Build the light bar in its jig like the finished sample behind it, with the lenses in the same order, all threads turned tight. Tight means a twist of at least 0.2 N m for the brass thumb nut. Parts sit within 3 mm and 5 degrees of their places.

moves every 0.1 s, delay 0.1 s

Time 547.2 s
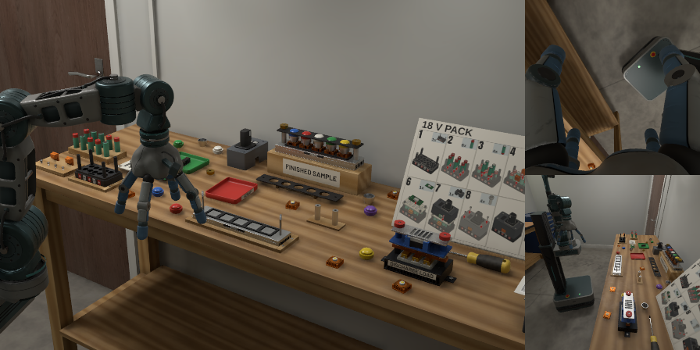C523 R445661581500600500403500525160t500407658i593500658m500593658r407500658e376605573

hold
R500497500
R500491500e500491500
R500482501e500482500
R500475500e499477501
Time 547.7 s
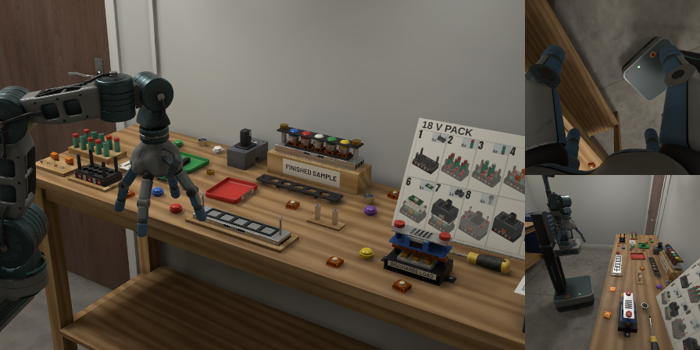C523 R445659581500600500403500525160t500407658i593500658m500593658r407500658e376604573

R500472500e498477503
R500473500e499477502
R500477500e501478499
R500484500e503481496
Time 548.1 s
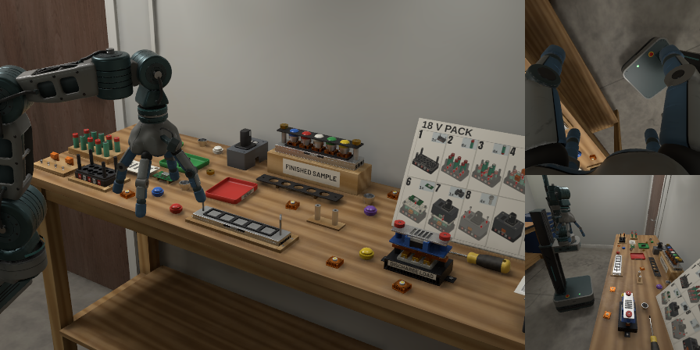C523 R445648581500600499403500525160t500407658i593500658m500593658r407500658e375593574

Re503490497
hold
hold
hold
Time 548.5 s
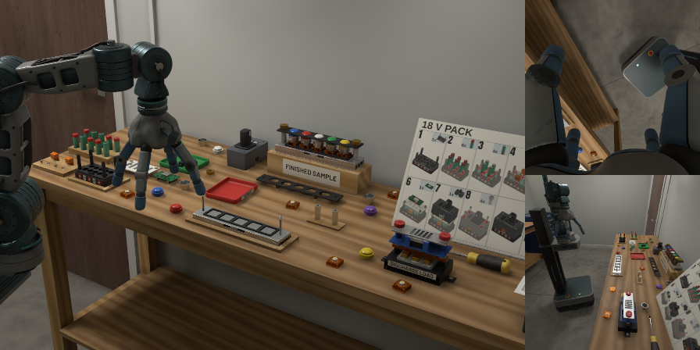C523 R445645581500600500403500525160t500407658i593500658m500593658r407500658e376588573

hold
hold
Re498500505
hold
Re497499509
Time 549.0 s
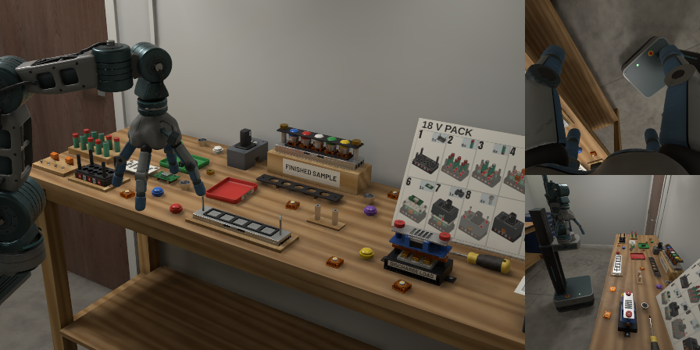C523 R445645581500600500403500525160t500407658i593500658m500593658r407500658e376588573

R500499501t500507500i493500500m500493500r507500500
R499500506t500512500i488500500m500488500r512500500e493499501
R496502508t500511500e490499496
R493502511t500511499i489500499m500489499r511500499
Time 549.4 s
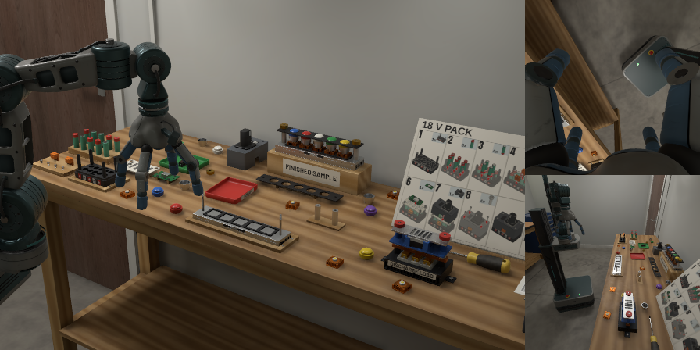C523 R445646583500600500403499525151t500416658i585500658m500585658r415500658e374588575

R492504521t500511500i489500500m500489500r511500500
R491509532500501500500t500511500i489500500m500489500r511500500
R486513541t500512500i488500500m500488500r512500500
R484514546t500512500i489500500m500489500r511500500
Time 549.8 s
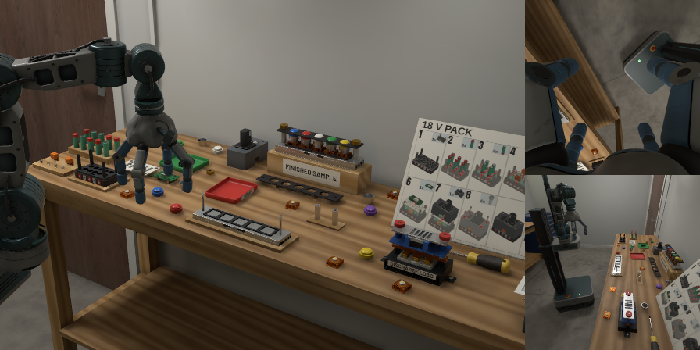C523 R440649596500600500403500526122t500430658i571500658m500571658r429500658e370588578

R483515548500501500500t500511500i489500500m500489500r511500500
R483515549t500512500i489500500m500489500r511500500
R483515549t500512500i489500500m500489500r511500500
R483515548500501500500t500512500i488500500m500489500r511500500
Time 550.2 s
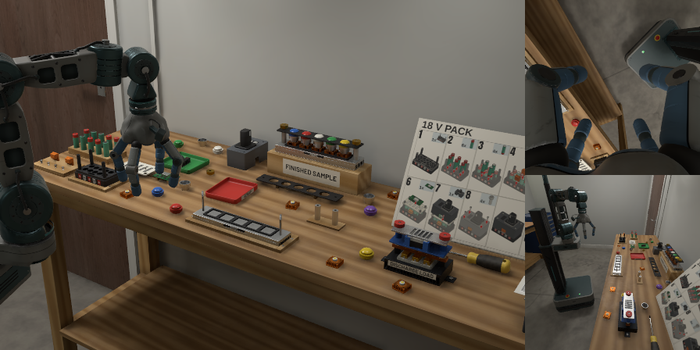C523 R434655614500600500404500527098t500443658i560500658m500560658r440500658e369588581

R484515548t500512500i488500500m500488500r512500500
R484515548501501500500t500512500i488500500m500488500r512500500
R483515549t500505500i488500500m500488500r512500500
R483515548t500504500i494500500m500494500r506500500
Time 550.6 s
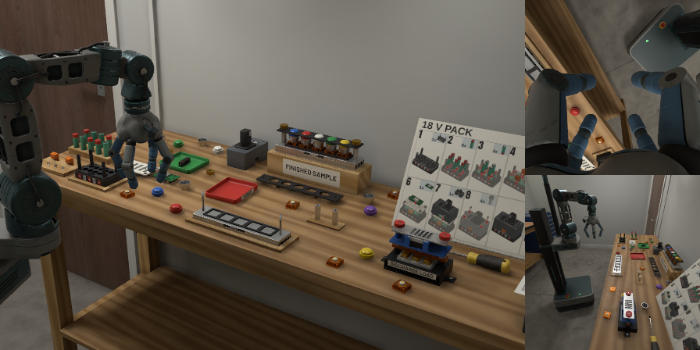C523 R426662637500600500404500528068t500459658i545500658m500545658r455500658e371588591

R483515548500501500500i495500500m500494500r506500500
R484515548t500507499i493500498m500493498r507500498
R484515549501501500500t500502499i497500499m500497499r503500499
R483515549t500499500i499500500m500499500r501500500
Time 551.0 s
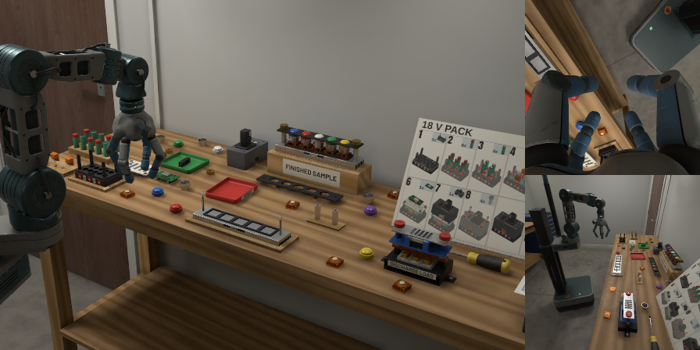C523 R419669658500600499405500530056t500463657i538500657m500538657r462500657e375588603

R483515548t500497501
R484515548501501500500
R484516548
R484517547
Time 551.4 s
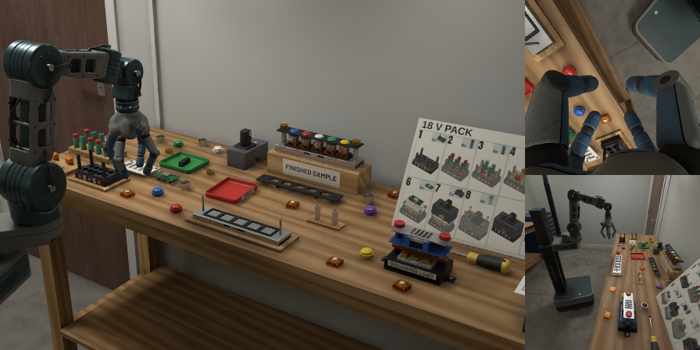C523 R412675676500600500405500531061t500460658i540500658m500539658r461500658e377589615

R484518547500501500500
R484520546
R484524545501501499500e503513538
R486526541501501499500
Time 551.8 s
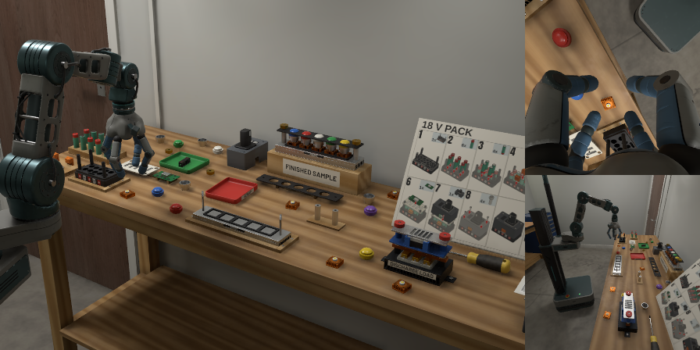C523 R405683696500600499405500532061t500460658i540500658m500539658r461500658e378593632

R489527532
R492526524
R495521513
R499515505501501500500
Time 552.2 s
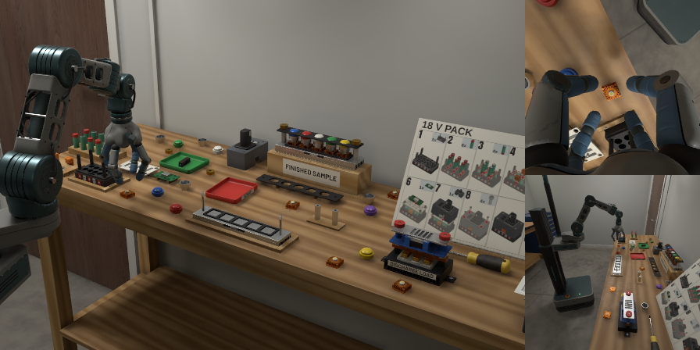C523 R401696709500600499405500533061t500460658i540500658m500539658r461500658e379600648

R500508501
hold
hold
hold
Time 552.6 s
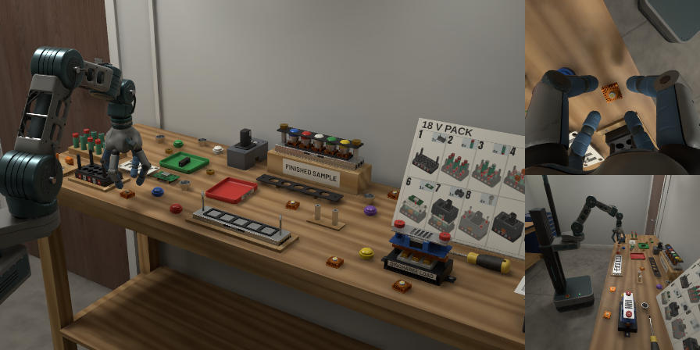C523 R401698710500600500406500533061t500460658i540500658m500539658r461500658e379600649

R499500502500502500500
R498501504500504500500
R498503505500506500500
R498506506500509500500
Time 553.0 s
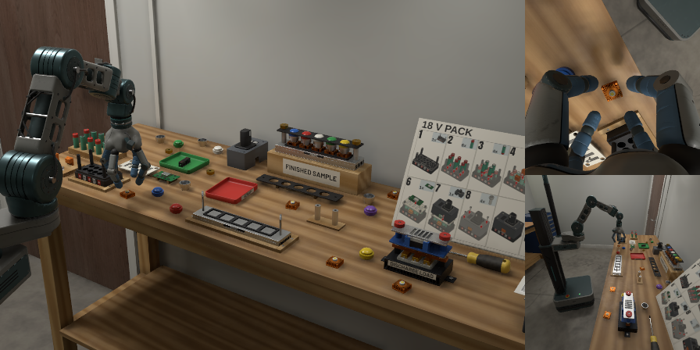C523 R400698711500600500407500537061t500460658i540500658m500539658r461500658e379600649

R498510505500512500500
R498514504500515500500t500506500i495500500m500495500r505500500
R499516502500517500500
R500516501500517500500t500506500i495500500m500495500r505500500
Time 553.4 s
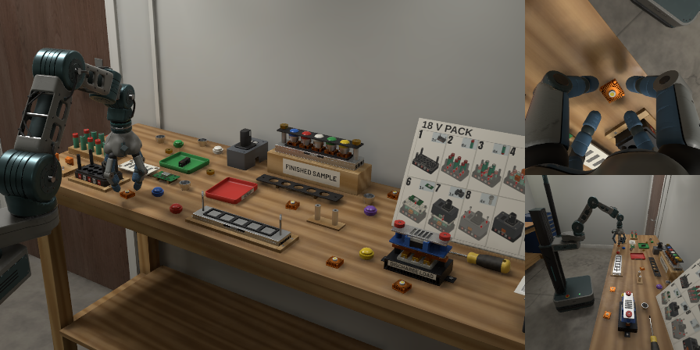C523 R399703713500600500416500554056t500462658i538500658m500538658r462500658e379602653

R500513500500513500500t500504499i496500499m500496499r504500499
R500509500500508500500t500509497i487500496m500487496r513500496
R500507500501504500500t500501500i498500500m500498500r502500500
R500506500501502500500
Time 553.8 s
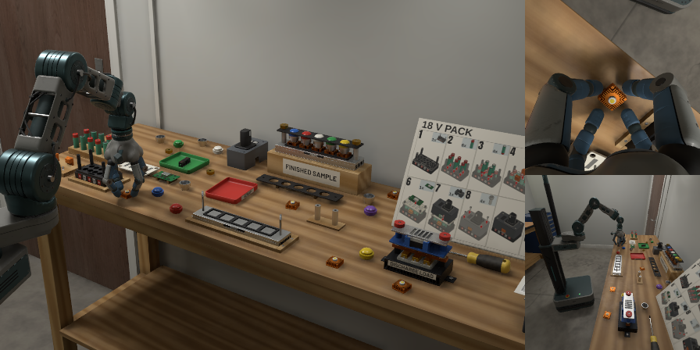C523 R399708713500600500426500568040t500470656i529500656m500529656r471500656e379604656

R500505499500501500500t500496501
R500504500m500503501r497500501
hold
hold
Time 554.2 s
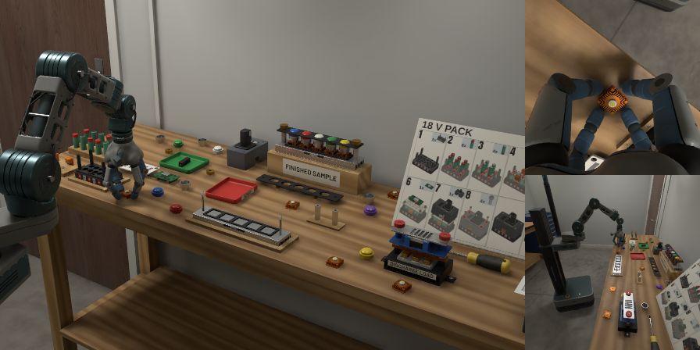C523 R400709713500600500427500569044t500468657i532500657m500531657r469500657e379604656

R500501500
R499500500t500504500i496500500m500496500r504500500
hold
Ri496500500
R500500500t500504500i496500500m500496500r504500500
Rt500504500i496500500m500496500r504500500
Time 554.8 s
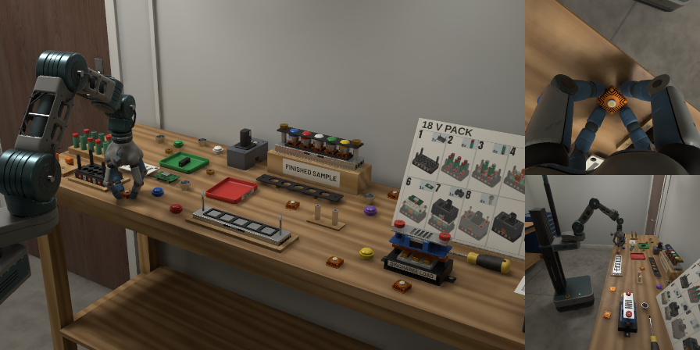C523 R399709713500600500427500569037t500472657i528500657m500528657r472500657e379604656

Rt500504500i496500500m500496500r504500500
Rt500504500i496500500m500496500r504500500
Rt500504500i496500500m500496500r504500500
Rt500501500i499500500m500499500r501500500
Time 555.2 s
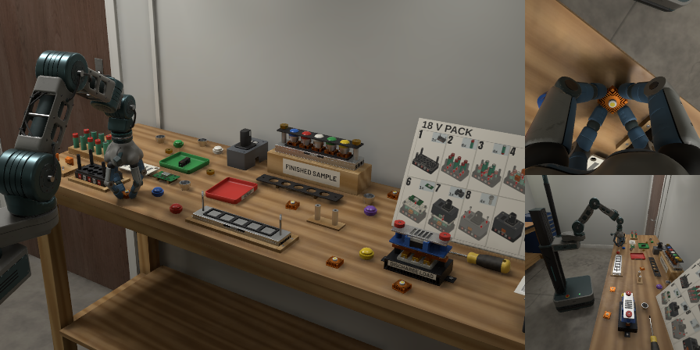C523 R399709713500600500427500569029t500476658i524500658m500524658r476500658e379604656

Rt500503498i495500497m500494497r506500497
Rt500506497i490500495m500490495r510500495
Rt500507496i488500494m500488494r512500494
Ri489500495r511500495
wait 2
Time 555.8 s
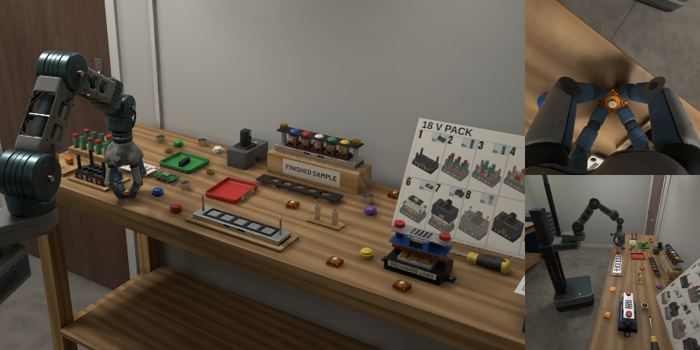C523 R399709713500600500427500569027t500477656i523500657m500523657r477500657e379604656

R500492500t500506498
R501483500
R503473498500499500500
R506465496500498500500
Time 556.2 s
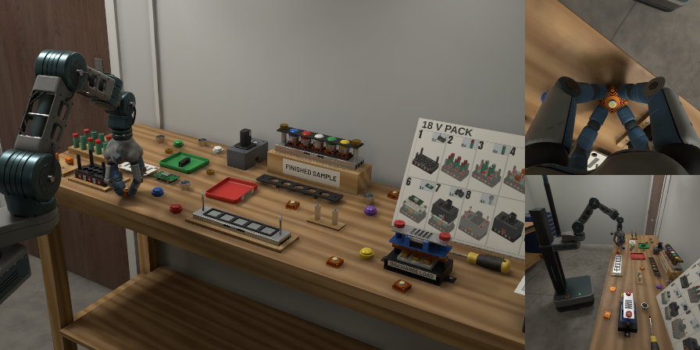C523 R400706713500600500427500569027t500477656i523500657m500523657r477500657e379603655

R514459490500498500500
R523458484500498500500
R533464478499498500500
R540472475499498500500
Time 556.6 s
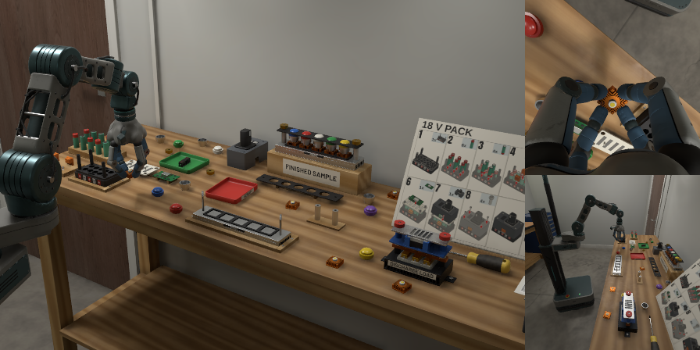C523 R405690709500600501425500566027t500477657i523500657m500523657r477500657e379598646

R543481472500497500500
R545488470500497500500
R546494469
R546498470499498500500
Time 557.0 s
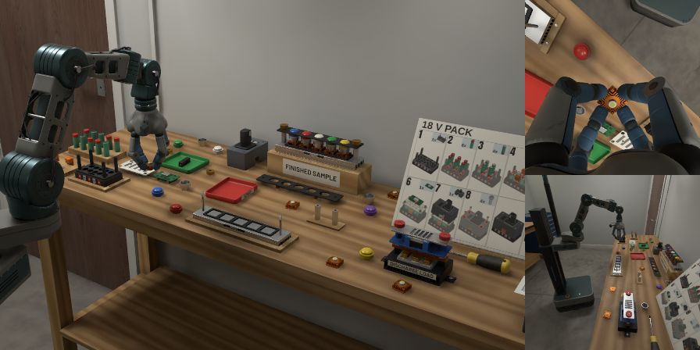C523 R423680697500600500423500563027t500477657i523500657m500523657r477500657e385597638

R546500469500497500500
R547500469
R547500469500498500500
R546500470500497499500
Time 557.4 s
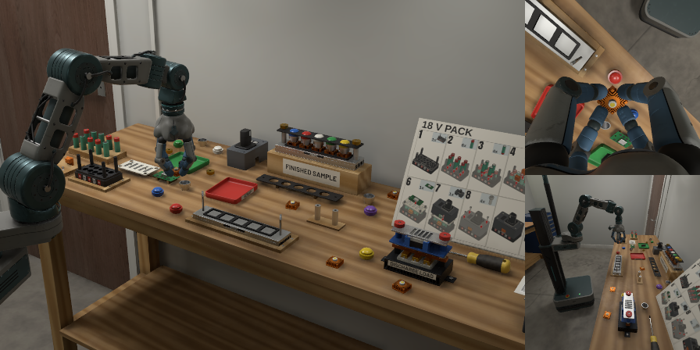C523 R446680682500600500421499561027t500477657i523500657m500523657r477500657e397600632

R546500470500497499500
R545500470
R540500473500498500500
R533500478
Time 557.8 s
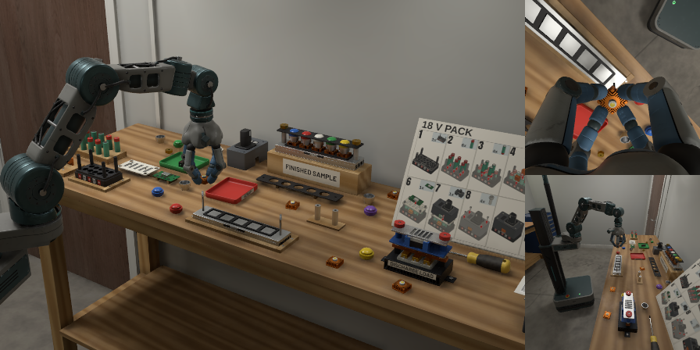C523 R465680669500600500418500558027t500477657i523500657m500523657r477500657e408605628

R524500484500499499500
R516500490
R507499495
hold
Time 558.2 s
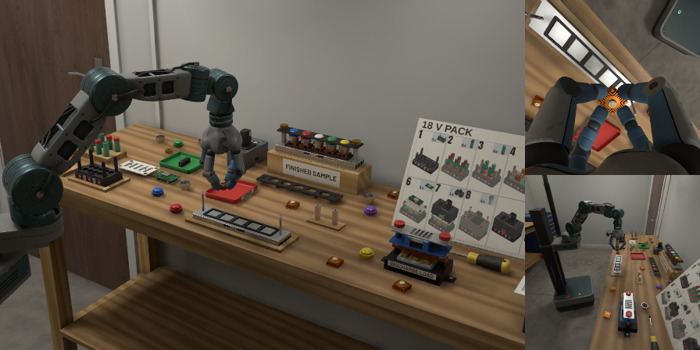C523 R474680663500600500417500556027t500477657i523500657m500523657r477500657e412608626

R500500500
hold
R500501501
R501505504
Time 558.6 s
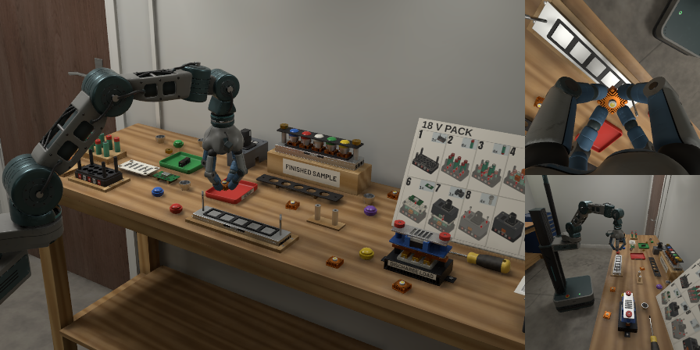C523 R475680663500600500417500556027t500477657i523500657m500523657r477500657e412608626

R502512506
R503523505
R502530503
R501533502e507510501
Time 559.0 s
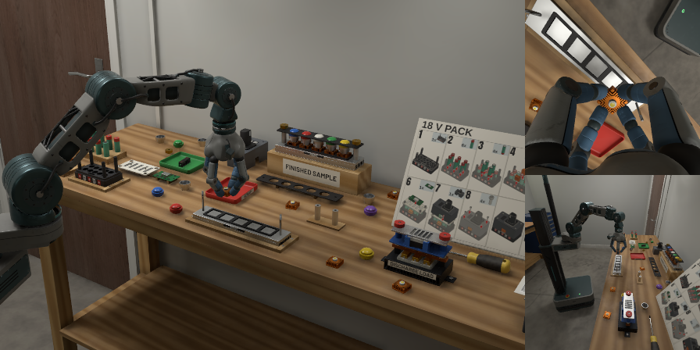C523 R475687665500600500417500556027t500477657i523500657m500523657r477500657e414610628

R500532501
R500525500
R500516500
R500508500
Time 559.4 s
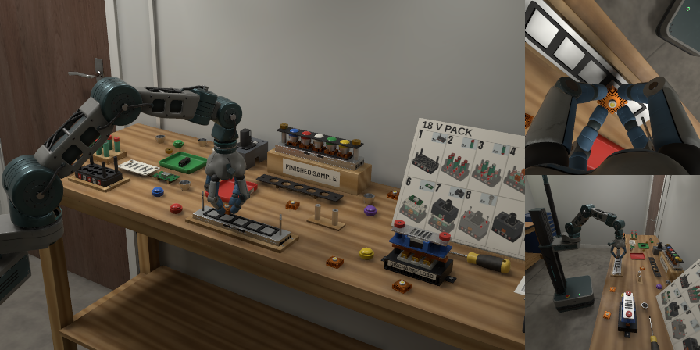C523 R476699665500600500417500556027t500477657i523500657m500523657r477500657e416614629

hold
hold
hold
R499501500500499500500
R499503500
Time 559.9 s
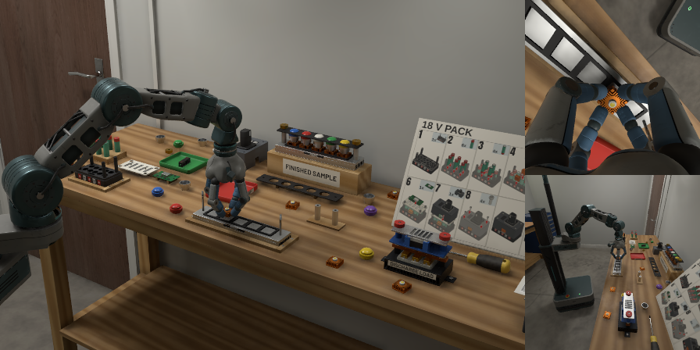C523 R476701665500600500417500556027t500477657i523500657m500523657r477500657e416615629

R500504500500499500500
R500503500
hold
hold
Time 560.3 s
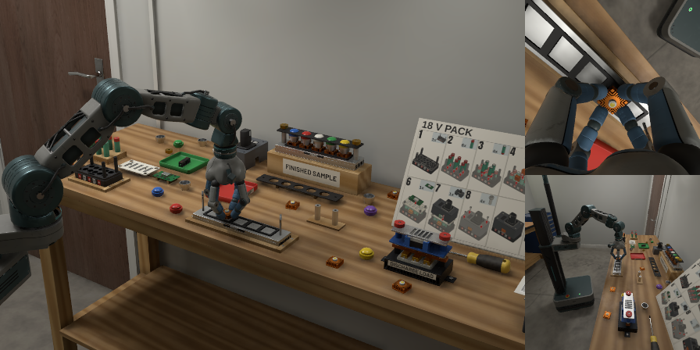C523 R475702665500600500417500555027t500477657i523500657m500523657r477500657e417615629

R500500500
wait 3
R500500500
R500501499
R500502499
R500502500
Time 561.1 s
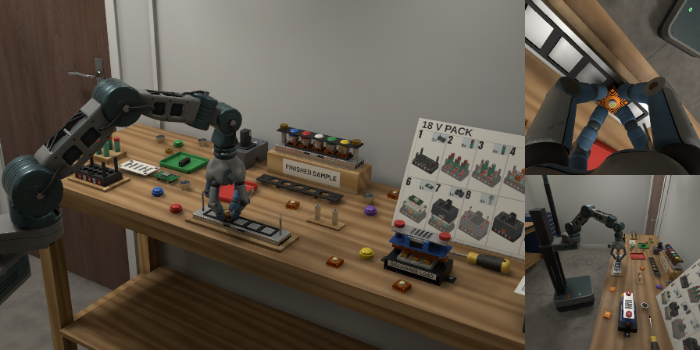C523 R476702665500600500417500555027t500477657i523500657m500523657r477500657e417615629

Rt500505498i492499497m500492497r508499497
Rt500502499i497500499m500497499r503500499
Rt500499500i501500500m500501500r499500500
Rt500497500i503500500m500503500r497500500
Rt500497500i503500500m500504500r497500500
Rm500503500
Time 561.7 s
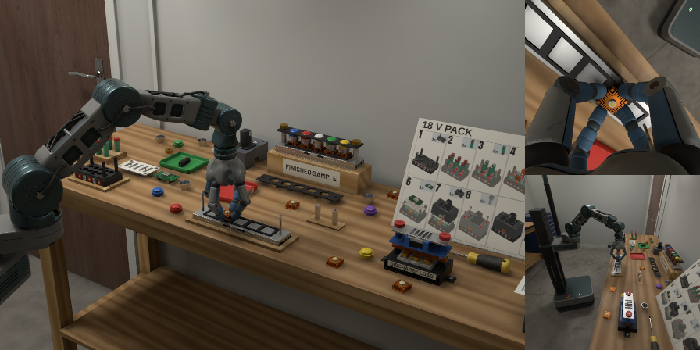C523 R476703665500600500417500555031t500475657i525500657m500524657r475500657e417615629

Rt500498500
hold
Rm500502501
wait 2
R500493500m500502501
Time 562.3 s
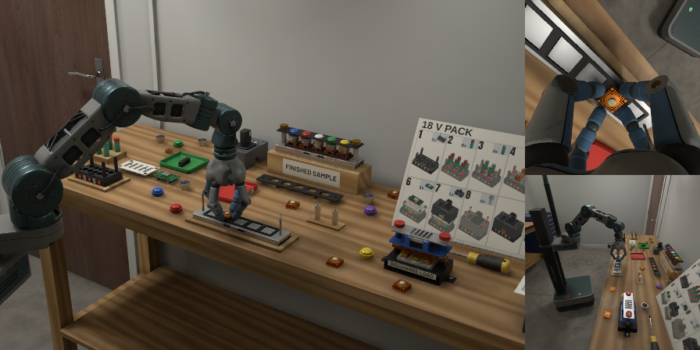C523 R476703665500600500417500555035t500472657i527500657m500526656r473500657e417615629

R499484500t500494500i506500500m500509501r493500500
R496474501t500489500i512500500m500513500r488500500
R490467501t500489501m500511500r488500500
R477465504i508500500
